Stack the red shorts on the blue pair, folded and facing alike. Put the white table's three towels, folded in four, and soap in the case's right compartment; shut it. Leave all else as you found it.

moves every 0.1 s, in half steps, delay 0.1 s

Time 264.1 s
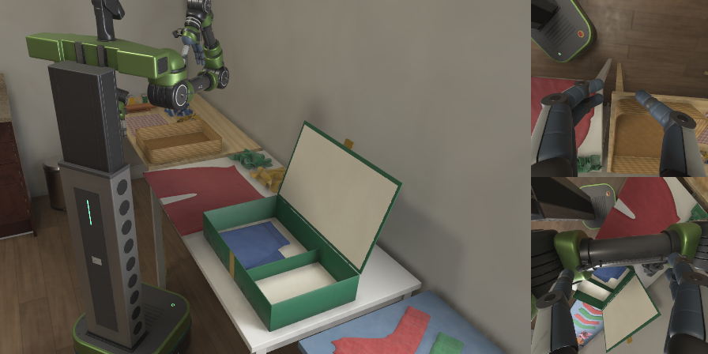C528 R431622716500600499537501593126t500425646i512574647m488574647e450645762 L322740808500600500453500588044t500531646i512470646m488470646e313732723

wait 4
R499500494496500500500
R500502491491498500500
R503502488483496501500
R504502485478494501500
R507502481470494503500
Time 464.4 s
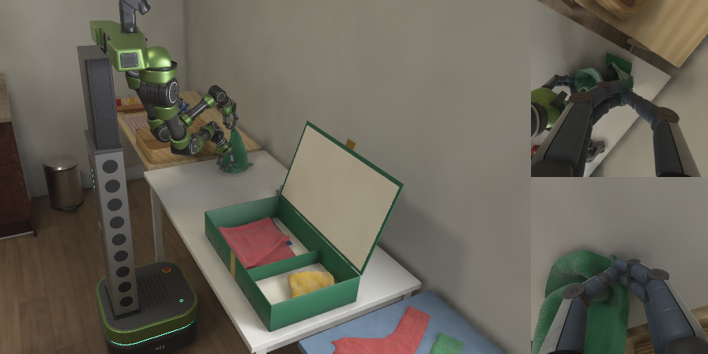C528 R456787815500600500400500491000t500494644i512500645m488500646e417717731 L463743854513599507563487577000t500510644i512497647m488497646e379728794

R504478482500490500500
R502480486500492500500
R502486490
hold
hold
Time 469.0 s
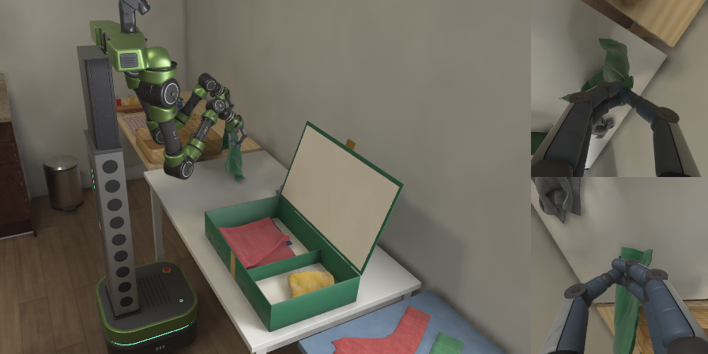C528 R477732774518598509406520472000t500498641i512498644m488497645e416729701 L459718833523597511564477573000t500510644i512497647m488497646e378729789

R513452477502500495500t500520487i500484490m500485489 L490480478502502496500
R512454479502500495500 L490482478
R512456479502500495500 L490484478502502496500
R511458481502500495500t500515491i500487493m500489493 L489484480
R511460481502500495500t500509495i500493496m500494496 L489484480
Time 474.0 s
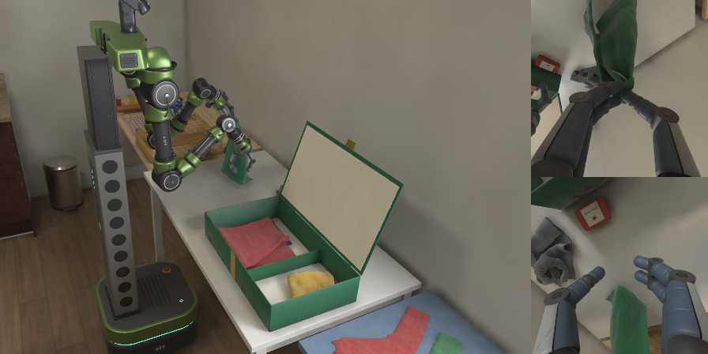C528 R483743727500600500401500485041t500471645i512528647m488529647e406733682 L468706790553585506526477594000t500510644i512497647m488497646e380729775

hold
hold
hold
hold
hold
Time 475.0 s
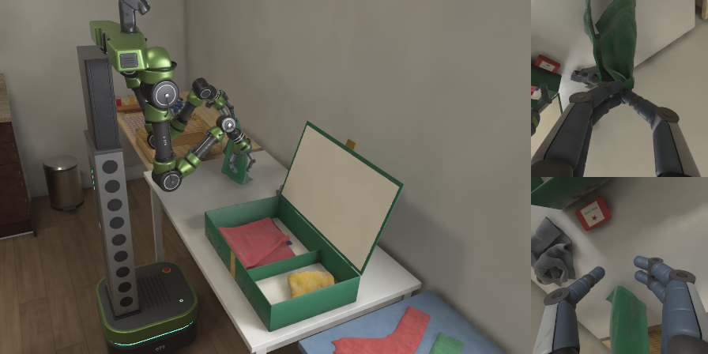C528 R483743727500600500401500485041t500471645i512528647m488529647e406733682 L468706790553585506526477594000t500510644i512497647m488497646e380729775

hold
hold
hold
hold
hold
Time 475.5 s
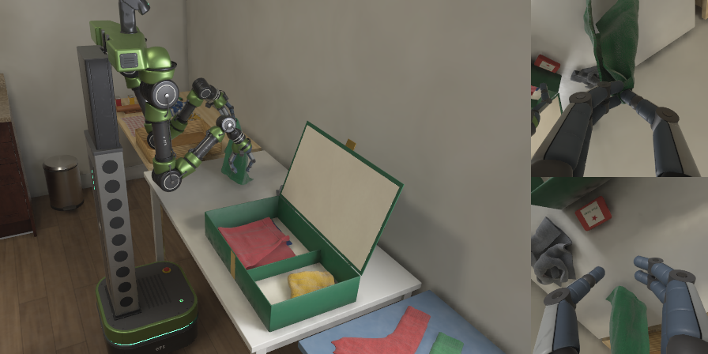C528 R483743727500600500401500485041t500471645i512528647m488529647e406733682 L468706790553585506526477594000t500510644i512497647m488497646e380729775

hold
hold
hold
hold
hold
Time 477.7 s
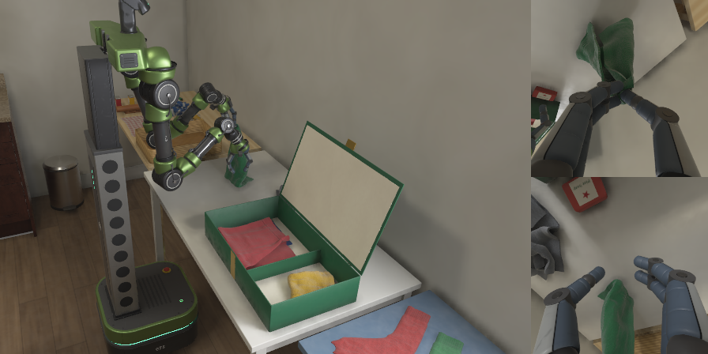C528 R479749738499600499402499480041t500471645i512528647m488529647e407733683 L469719804538592509539475589000t500510644i512497647m488497646e377730779

R490512522501496498500 L503530541504508511500
R488514521500496500500 L503530541504510511500
R488514521500496500500 L503530543504510511500
R487514523500496500500 L504532544506510511500
R489516524500496500500 L504532544506508511500
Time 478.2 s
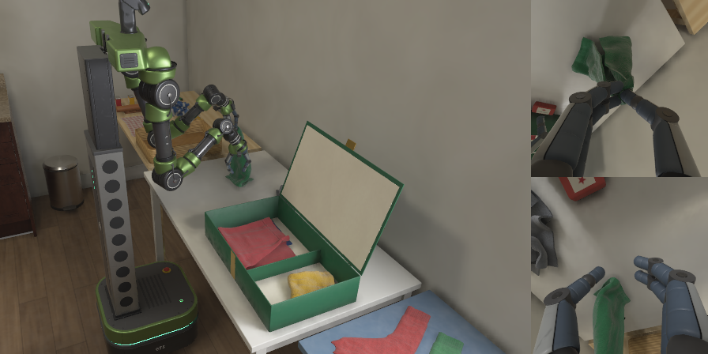C528 R477752743500600499403499477041t500471645i512528647m488529647e407733683 L470726813531595509547476585000t500510644i512497647m488497646e376730782

R488516525502496501500 L505532542504508511500
R488516525502496501500 L503530541502508510500
R488516525502496501500 L504530539502508510500
R488516525500496500500 L504530539500508509500
R490514526500496500500 L505530537501508507500
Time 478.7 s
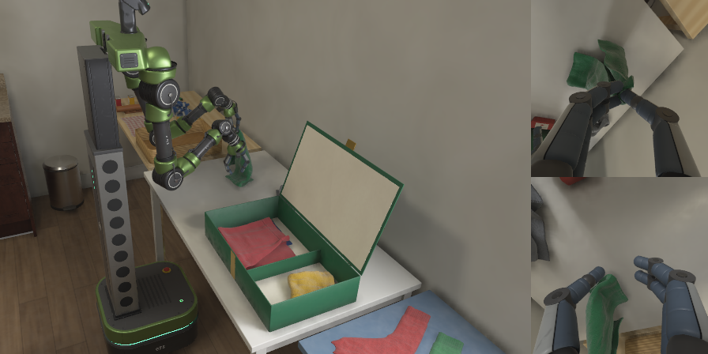C528 R475756748499600500403499474041t500471645i512528647m488529647e407732683 L471733822524597510554479582000t500510644i512497647m488497646e377729784

R490514526500496500500 L503530537499508506500
R491514525501496498500 L502528534499508506500
R491512525501496498500 L502526534499506506500
R490512522500496500500 L503524532499506506500
R490512522500496500500 L504522530499506506500
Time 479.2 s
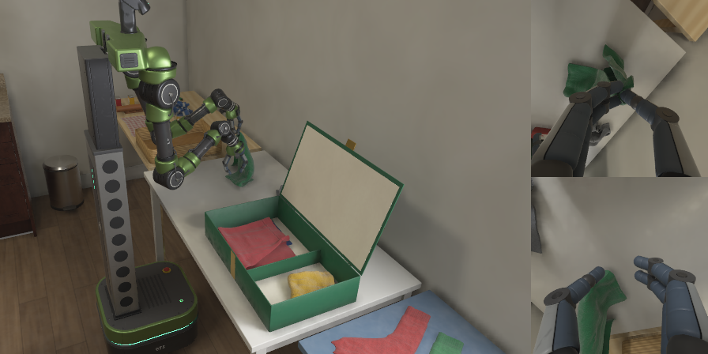C528 R474759754500600499404500472041t500471645i512528647m488529647e408732685 L472739829519598508559482579000t500510644i512497647m488497646e379729787

R493512521 L503522528499506506500
R493512521500498500500 L502522525499506506500
R494512519500498500500 L502520525500506504500
R492510518502496501500 L503518523500506504500
R492510518 L503518523500504504500
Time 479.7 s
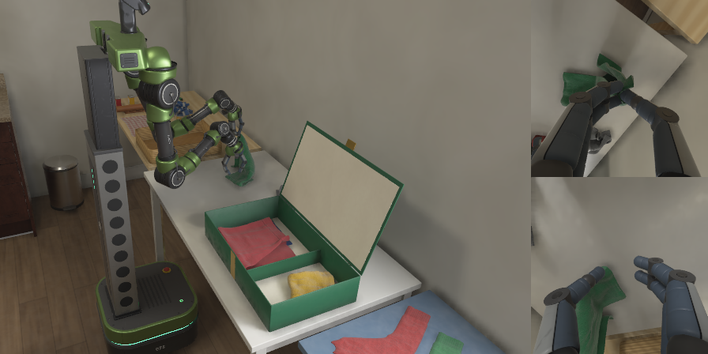C528 R473761758500600499405499470041t500471645i512528647m488529647e409732686 L473743835515599506563485576000t500510644i512497647m488497646e380728789

R493508516 L503516521500504504500
R495506511 L502512514
hold
hold
hold
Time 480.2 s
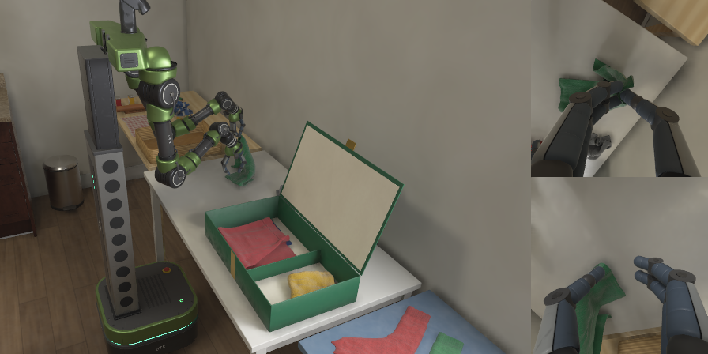C528 R472763761499600500405499468041t500471645i512528647m488529647e409732687 L473747839513599506565487575000t500510644i512497647m488497646e382728790

hold
R500506509500506500500t500502500i500499500m500498499
R503514521500514500500i500497500m500496499
R506520531501520498500i500499500m500498499
R507522534501524498500t500503499i500497499m500497499
R506522536501526498500t500500501i500501500m500501500
R505524537500528500500i500501500
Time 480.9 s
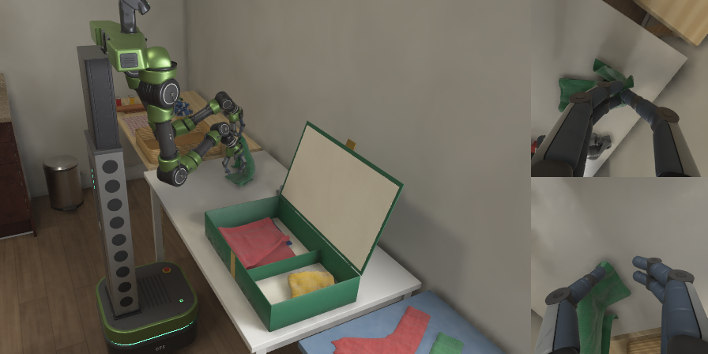C528 R473766765500600500403500478036t500473645i512526647m488526646e411732691 L473747839513599506565487575000t500510644i512497647m488497646e382728790

R504526539500532500500t500499501m500501501
R503528541500534500500
R501528547501536498500
R498528548501538498500
R496528549501540498500
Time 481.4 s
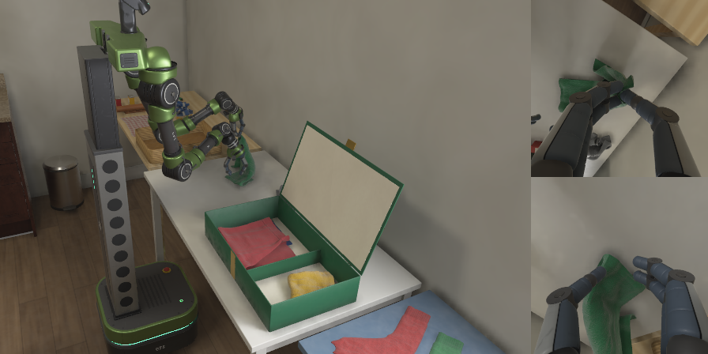C528 R474772774500600500400500500037t500472646i512527646m488527647e415730699 L473747839513599506565487575000t500510644i512497647m488497646e382728790

R494528548501540498500
R492528547500540500500
R488526545500538500500
R485524542500538500500
R484522539500536500500
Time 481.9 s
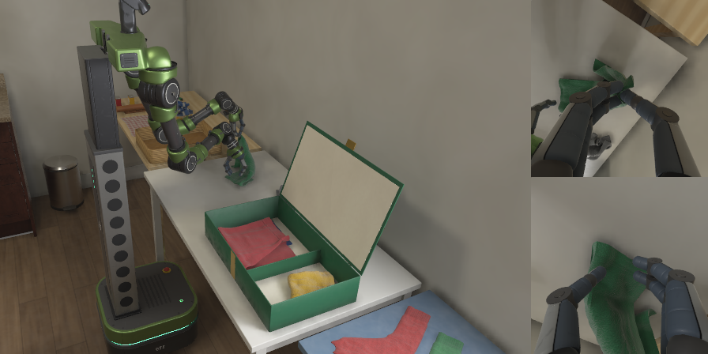C528 R473778784500600500404500528037t500472646i512527646m488527647e419726711 L473747839513599506565487575000t500510644i512497647m488497646e382728790

R486520535500534500500
R487516534502532501500
R486514531503530499500
R485512528503528499500
R486512526500524500500
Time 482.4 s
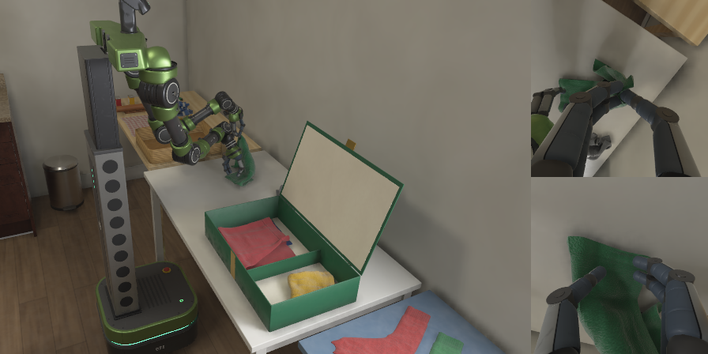C528 R470782791500600500413500549037t500472646i512527646m488527647e421721721 L473747839513599506565487575000t500510644i512497647m488497646e382728790

R487510523500522500500
R491506516
R495504506500508500500
R497500501
hold
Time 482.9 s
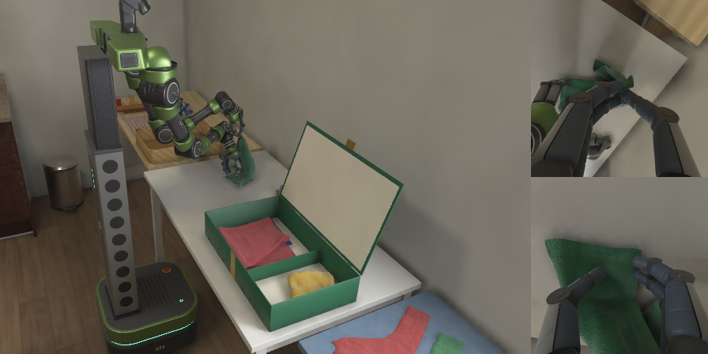C528 R468785796501600500422501562037t500472646i512527646m488527647e422718727 L473747839513599506565487575000t500510644i512497647m488497646e382728790

hold
hold
hold
hold
R500498496
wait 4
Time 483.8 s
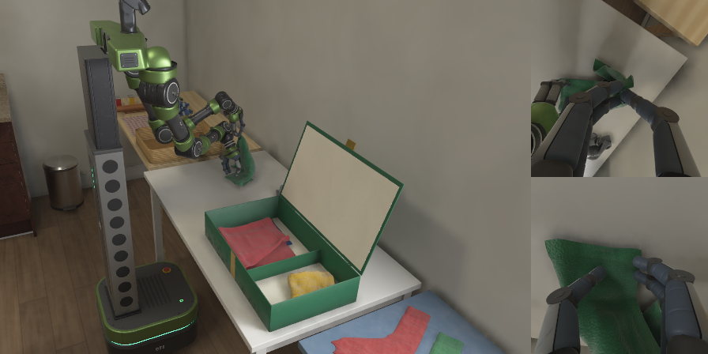C528 R468785796501600500422501563037t500472646i512527646m488527647e423718727 L473747839513599506565487575000t500510644i512497647m488497646e382728790

R501504498502500501500
R503508497
R503512497503500503500
R503512497
R501510498
R501504498
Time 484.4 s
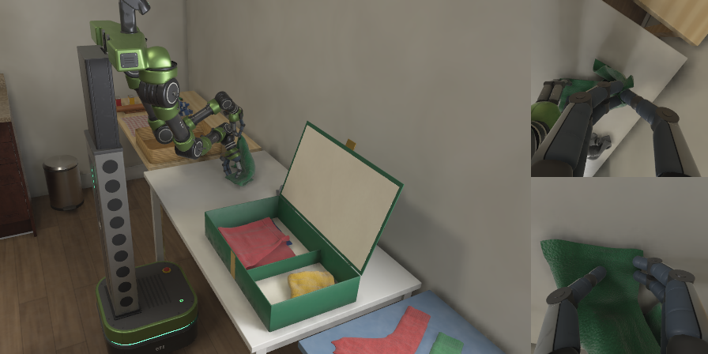C528 R468787796499600501422499563037t500472646i512527646m488527647e423718727 L473747839513599506565487575000t500510644i512497647m488497646e382728790

R499500497502500501500
hold
hold
hold
R499500497
R499502497
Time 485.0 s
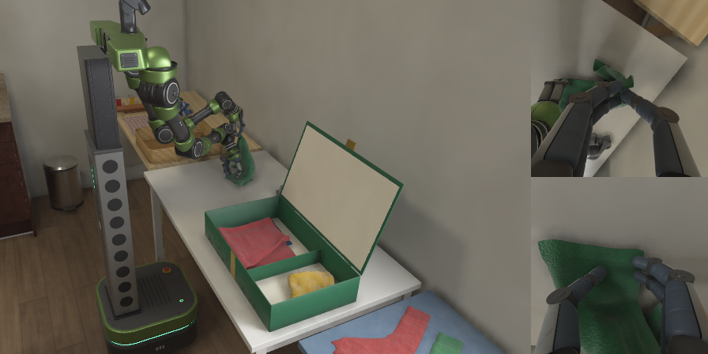C528 R468787796499600501422498562037t500472646i512527646m488527647e423718727 L473747839513599506565487575000t500510644i512497647m488497646e382728790

R499506497
R499506497
R500508500
R498508499
R498506499
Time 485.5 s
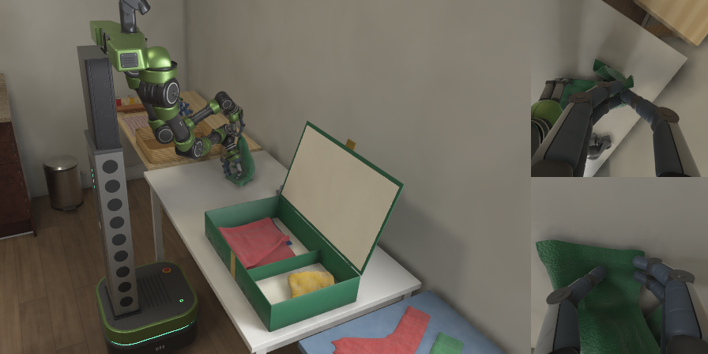C528 R468789796498600501422498563037t500472646i512527646m488527647e423718727 L473747839513599506565487575000t500510644i512497647m488497646e382728790

hold
R499502497
Rt500500499
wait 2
Rt500504500i500496500m500495500
R499502497
R499504497i500495501m500495500
R499506497t500504500i500495500m500494500
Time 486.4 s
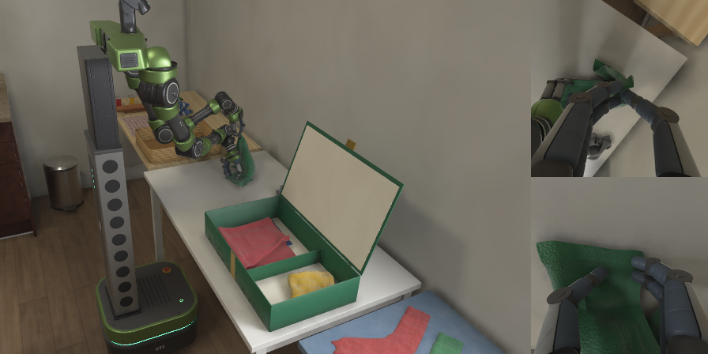C528 R468789796499600502422498562031t500475645i512524646m488523647e423718728 L473747839513599506565487575000t500510644i512497647m488497646e382728790

Rt500504500i500495500m500495500
Ri500494500m500495500
Rt500504500m500495500
Rt500504500i500495500m500495500
Rt500504500i500495500m500495500
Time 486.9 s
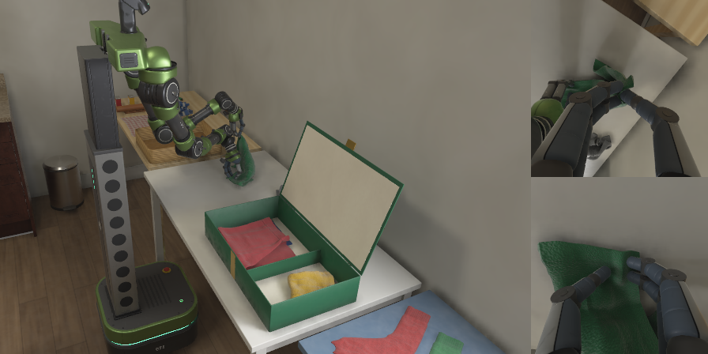C528 R468789796499600502422498562021t500480645i512518647m488517647e424717728 L473747839513599506565487575000t500510644i512497647m488497646e382728790

Rt500504500i500495500m500495500
Rt500504500i500495500m500495500
Rt500504500i500495500m500495500
R500508496t500504500i500495500m500495500
Rt500504500i500495500m500495500
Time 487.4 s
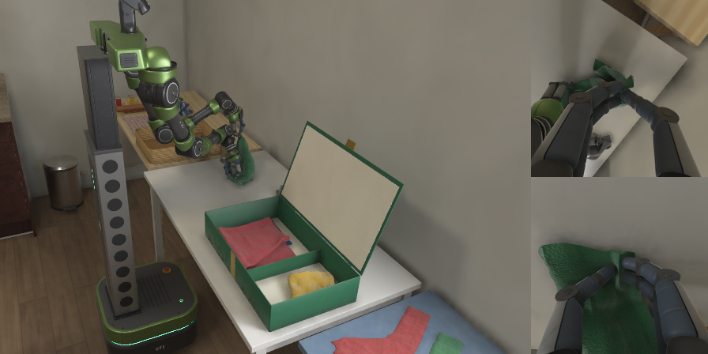C528 R468789797499600502422498562009t500484645i512512646m488510647e424717728 L473747839513599506565487575000t500510644i512497647m488497646e382728790

R498506495t500504500i500496500m500495500
Rt500504500i500496500m500495500
R498506495t500499500i500495500m500494500
Rm500498499
Ri500495500
Rt500501500i500494500
Rt500501500
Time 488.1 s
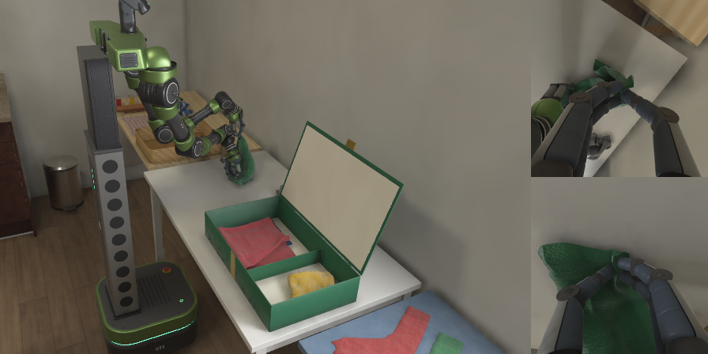C528 R468789797499600502422498562005t500484646i512506647m488507647e424717728 L473747839513599506565487575000t500510644i512497647m488497646e382728790

Rt500511496i500492496m500491497 L499498497
Rt500522489i500484491m500482492
R500506496t500530483i500478486m500476487
hold
hold
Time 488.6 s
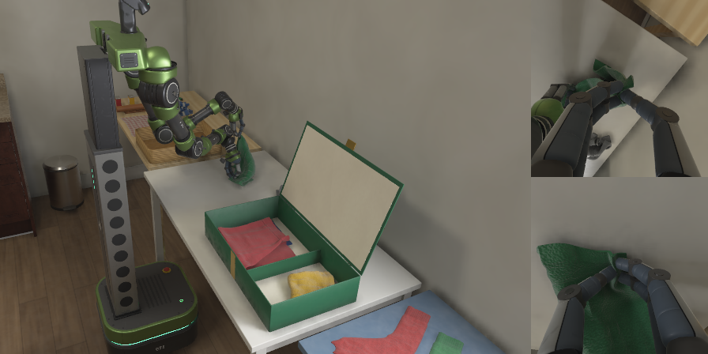C528 R468789797499600502422498562000t500488644i512502646m488504646e424717728 L473747839513599506565487575000t500510644i512497647m488497646e382728790

R498504495
R498506495t500526485
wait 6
R500508496
hold
R500506496
hold
hold
hold
R501494487500494500500 L499492497
R505484480501490498500 L498486495
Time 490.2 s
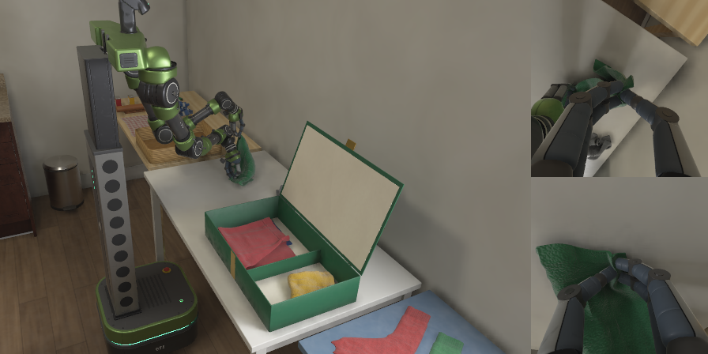C528 R468789797499600502422498562000t500488644i512502645m488504646e424717728 L473747839513599506565487575000t500510644i512497647m488497646e382728790

R508474473501486498500 L494482493
R511466472502484496500 L493480490503500499500
R511462472502482496500 L491478491
R510460474502482496500 L491478491
R510458474502482496500 L491478491501500498500
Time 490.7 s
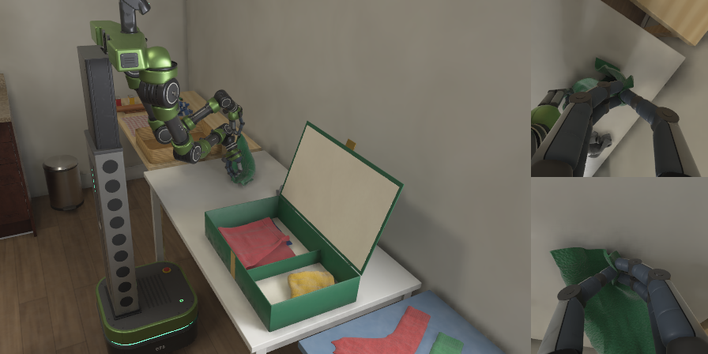C528 R470785792500600502416498555000t500489644i512502645m488503645e422721721 L472744838513599507565486575000t500510644i512497647m488497646e381728790

R510456474502480496500 L493478492
R511454472502478496500 L492474490502500496500
R511452472502478496500 L490474489
R511448470502478495500 L488472488
R510446469501478494500 L486470487502502496500
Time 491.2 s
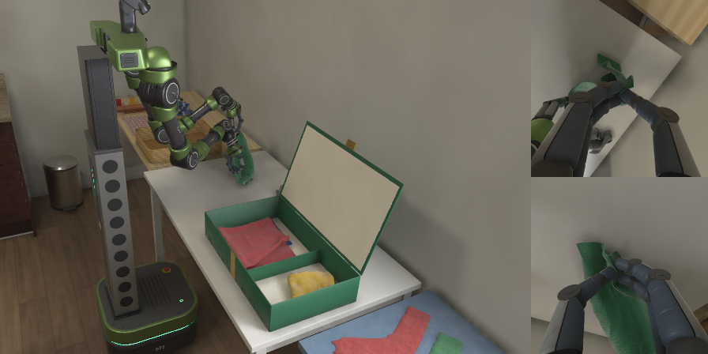C528 R473776787502600504409500542000t500489644i512502645m488503645e420725714 L471739837515599508565484575000t500510644i512497647m488497646e381728790

R510442469501476492500 L486468487
R510440469501474492500 L484468486502500496500
R511436470502474490500 L482466485503500497500
R511434470502472490500 L481464485503500497500
R511432470500472489500 L479464484502500496500
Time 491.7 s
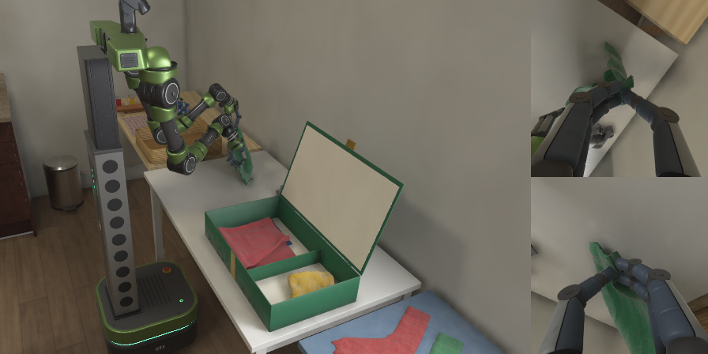C528 R475764782506600506403504526000t500489644i512502645m488503645e417728707 L468733834517598509565482574000t500510644i512497647m488497646e380728789

R510432469500472489500 L479464484502500496500
R511430472500472489500 L479466484502500496500
R511430472500472489500 L479466484502500496500
R510430474500474491500 L479466484502500495500
R510432474500476491500 L479468484
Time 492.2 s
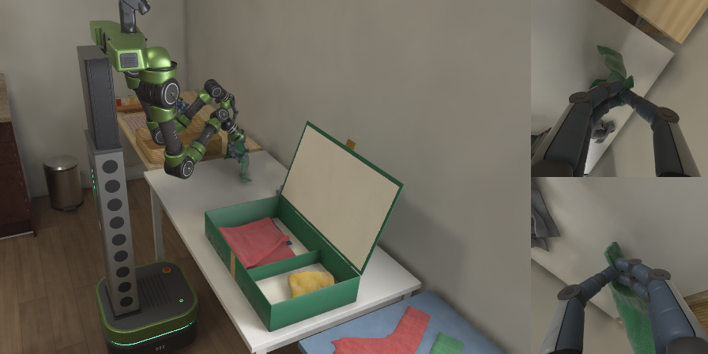C528 R477751776511599508401511508000t500489644i512502645m488503645e416729702 L465726832519598510564480574000t500510644i512497647m488497646e379729788

R509432475500480491500 L481470485503502497500
R508434477500484489500 L481470485503502497500
R508436477500486489500 L482472485502502496500
R507438479500486491500 L482472485502502496500
R506440481500486491500 L484474486502502496500
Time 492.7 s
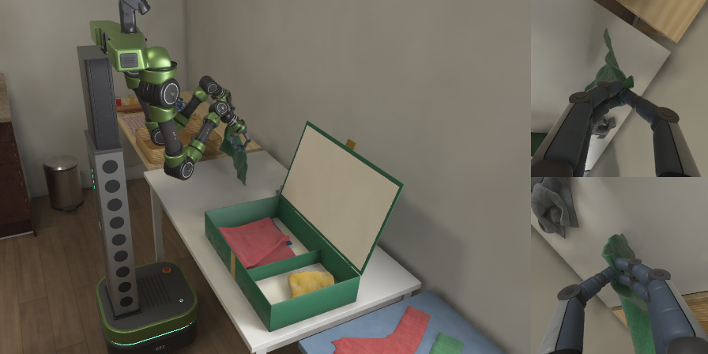C528 R480736771517598511402518491000t500489644i512502645m488503645e416730700 L460720829522597512564476573000t500510644i512497647m488497646e378729787

R506442483498488490500 L484476486
R506444483498488490500 L484478486502502496500
R507446485499490493500 L486480487
R507450485499490493500 L486480487503502497500
R506452487499490493500 L487482490
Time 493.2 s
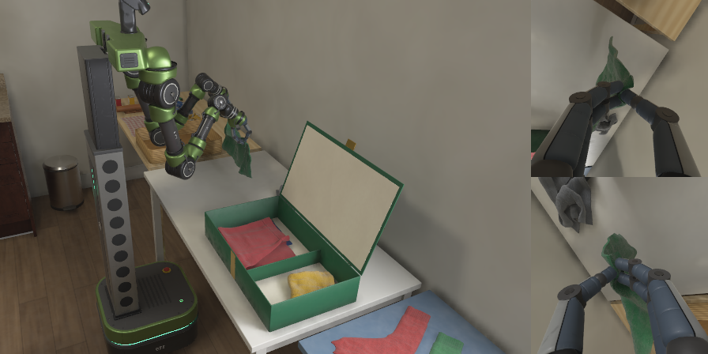C528 R482725768522597512404524483000t500489644i512502645m488503645e418729702 L458715826525596512564474572000t500510644i512497647m488497646e377729787

R504456486499490493500 L487482490
R503456488499490493500 L489484491501502498500
R503458488501490494500 L490484489
R502460490501492494500 L490486489502502496500
R501470492500494496500
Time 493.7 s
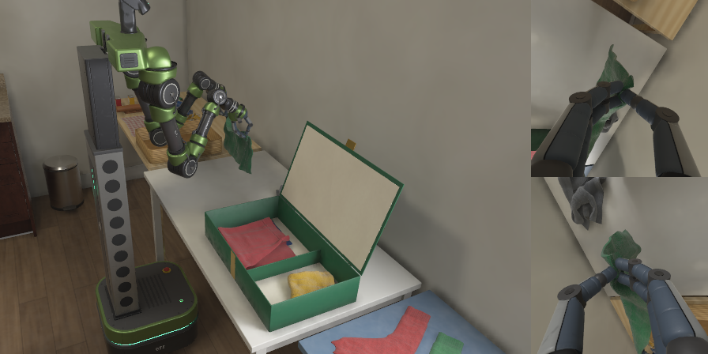C528 R483715766526596513407529476000t500489644i512502645m488503645e420728704 L455712824526596513565472571000t500510644i512497647m488497646e377729786

L494494495
R499494497
hold
hold
hold
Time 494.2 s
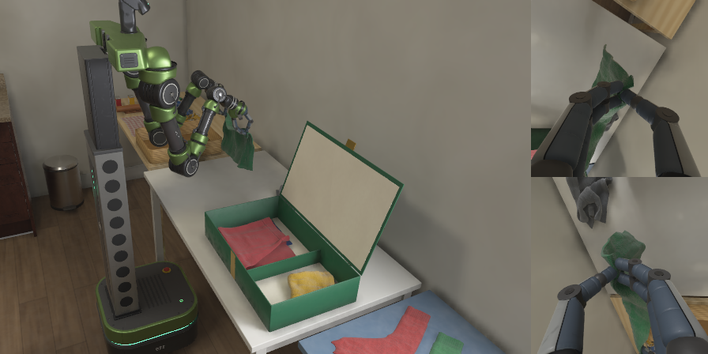C528 R484711765527595514409530473000t500489644i512502645m488502645e421728705 L454710823527595514565471570000t500510644i512497647m488497646e376730786

hold
hold
hold
hold
hold
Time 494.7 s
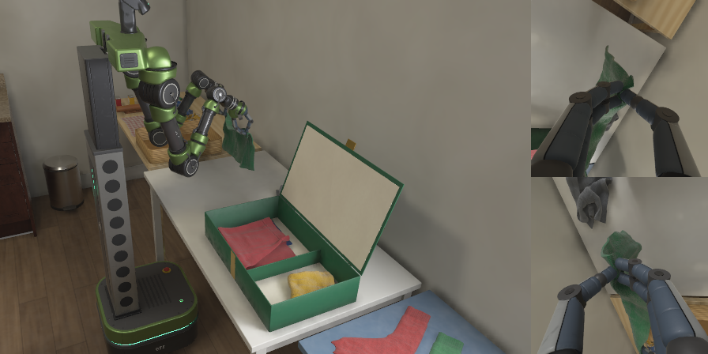C528 R484711765527595514409530473000t500489644i512502645m488502645e421728705 L454710823527595514565471570000t500510644i512497647m488497646e376729786

hold
hold
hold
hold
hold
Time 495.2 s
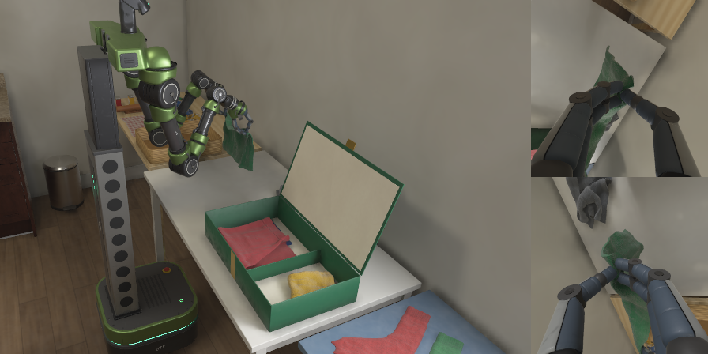C528 R484711765527595514409530473000t500489644i512502645m488502645e421728705 L455710823527595514565471570000t500510644i512497647m488497646e376729786

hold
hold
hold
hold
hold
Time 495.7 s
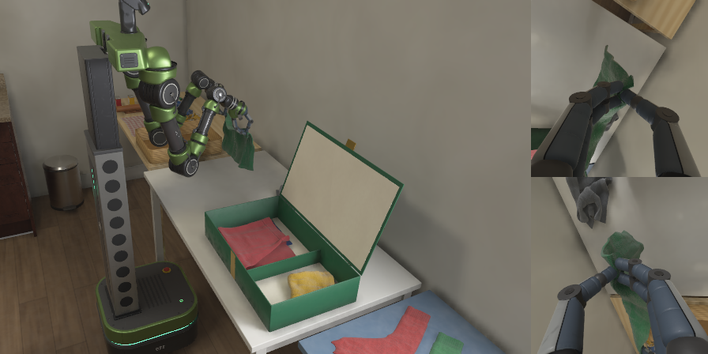C528 R484711765527595514409530473000t500489644i512502645m488502645e421728705 L455710823527595514565471570000t500510644i512497647m488497646e376729786

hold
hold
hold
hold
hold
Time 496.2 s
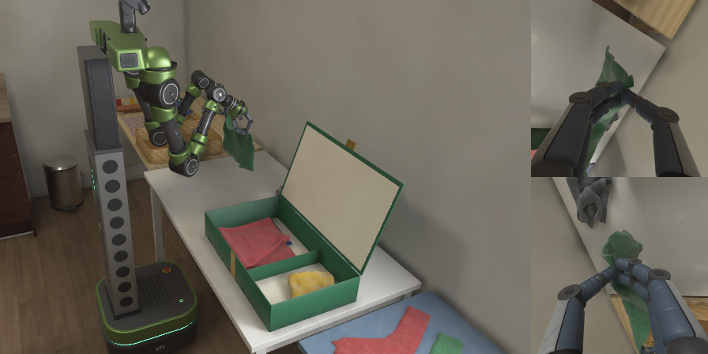C528 R484711765527595514409530473000t500489644i512502645m488502645e421728705 L454710823527595514565471570000t500510644i512497647m488497646e376729786

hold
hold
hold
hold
R493502492499500502500 L491502496499500502500
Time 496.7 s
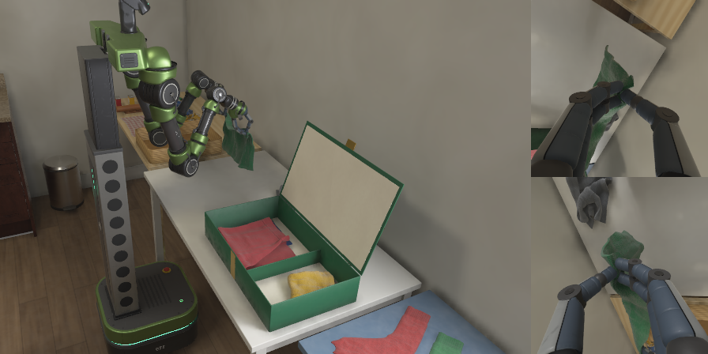C528 R484711765527595514409530473000t500489644i512502645m488502645e421728705 L454710823527595514565471570000t500510644i512497647m488497646e376729786

R486504487498500504500 L482506492498500504500
R478508481498502505500 L475510488498500505500
R473510477498502505500 L469512486498500505500
R470512475499502508500 L465514486497500507500
R467514472498502510500 L459516484496500509500
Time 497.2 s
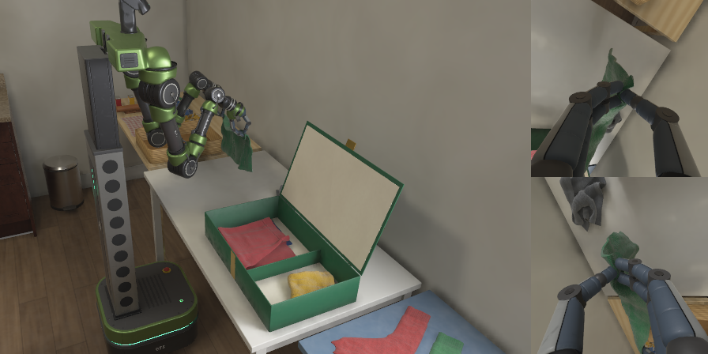C528 R480713762525596512407527474000t500489644i512502645m488502645e419728703 L451712822525596513566474571000t500510644i512497647m488497646e374730785

R465516471496502509500 L457516483496500509500
R465516471496504509500 L459516484496500509500
R467514472496504509500 L461516484496500509500
R469512473497502507500 L463514485497500507500
R473510477497502507500 L466514487497500507500
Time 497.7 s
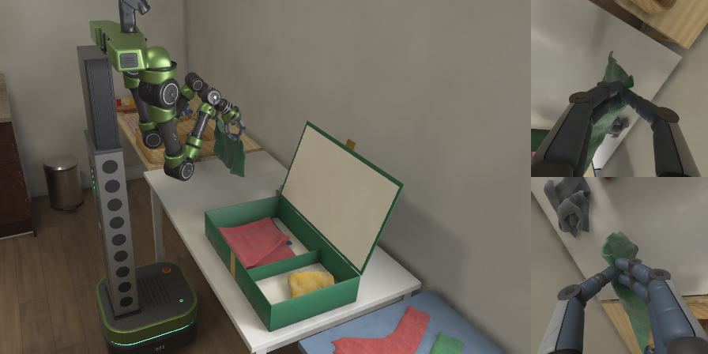C528 R474716756518598509405520475000t500489644i512502645m488503645e416730699 L442716819519598510567480572000t500510644i512497647m488497646e369731783

R476510480 L473512488
R484506486498502505500 L482506492498500504500
R491502491
hold
R499500497500500500500
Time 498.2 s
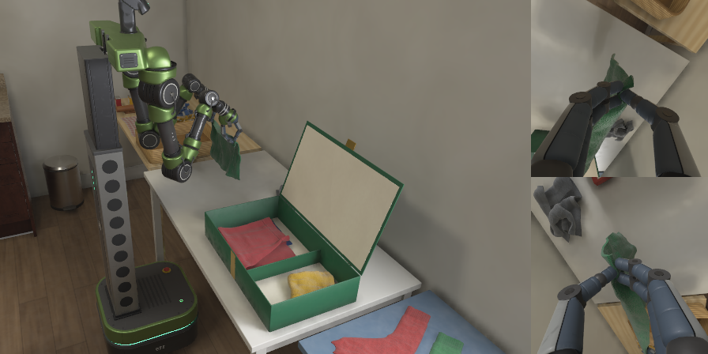C528 R470718753515599508404517476000t500489644i512502645m488503645e415731697 L438718817516598508568483572000t500510644i512497647m488497646e365732782

hold
hold
hold
hold
hold
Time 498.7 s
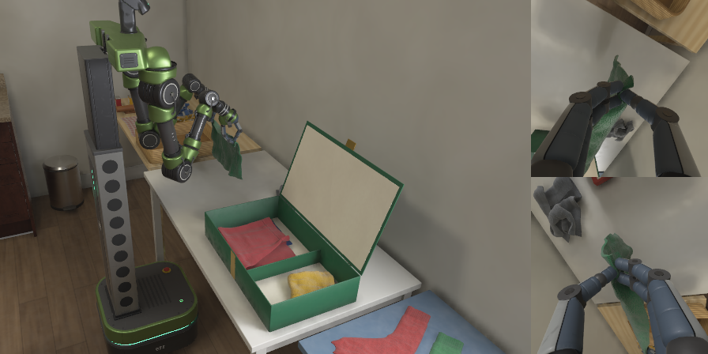C528 R470718753515599508404517476000t500489644i512502645m488503645e415731697 L438718817515598508568483572000t500510644i512497647m488497646e365732782

hold
hold
hold
hold
hold
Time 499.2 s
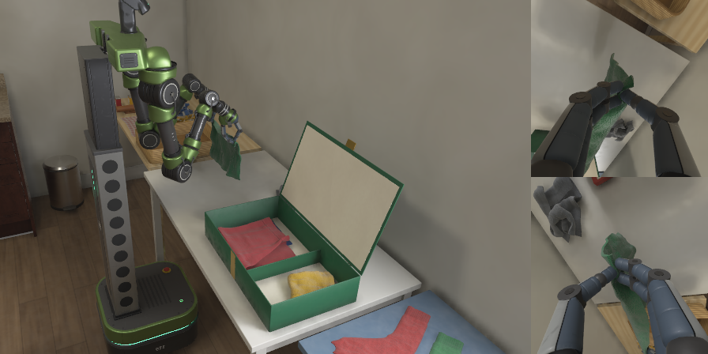C528 R470718753515599508404517476000t500489644i512502645m488503645e415731697 L438718817515598508568483572000t500510644i512497647m488497646e365732782

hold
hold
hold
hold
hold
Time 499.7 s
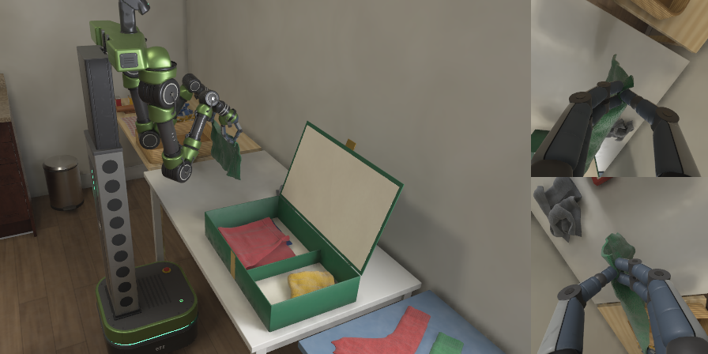C528 R470718753515599508404517476000t500489644i512502645m488503645e415731697 L438718817515598508568483572000t500510644i512497647m488497646e365732782

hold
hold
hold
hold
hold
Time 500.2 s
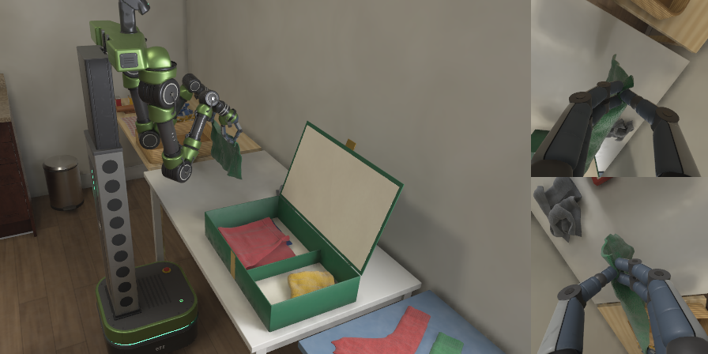C528 R470718753515599508404517476000t500489644i512502645m488503645e415731697 L438718817515598508568483572000t500510644i512497647m488497646e365732782

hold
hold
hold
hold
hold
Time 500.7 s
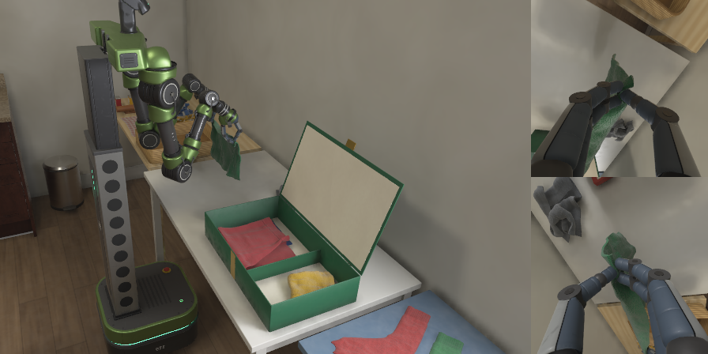C528 R470718753515599508404517476000t500489644i512502645m488503645e415731697 L438718817515598508568483572000t500510644i512497647m488497646e365732782

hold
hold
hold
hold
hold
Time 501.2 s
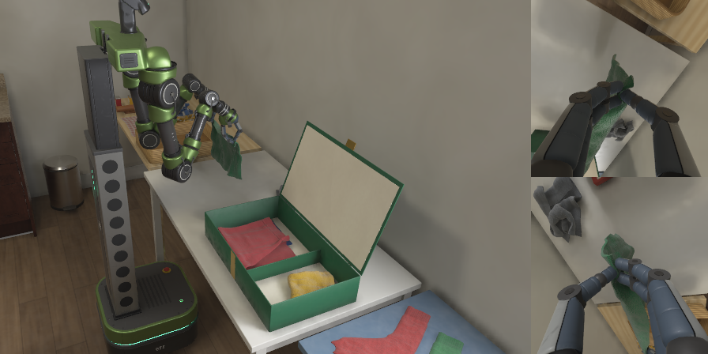C528 R470718753515599508404517476000t500489644i512502645m488503645e415731697 L438718817515598508568483572000t500510644i512497647m488497646e365732782

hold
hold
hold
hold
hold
